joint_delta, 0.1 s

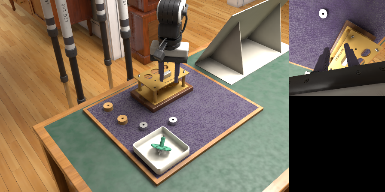R joints -37 95 89 88 85 92 -7, 798 -71 130, -1 0 -100, -71 -71 1, 36. Torso joints 606. Base. Camera 1427 -560 697, -66 41 -63, 56 83 -4

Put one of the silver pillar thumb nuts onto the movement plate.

R554486523423520480255500 T501 B500500500
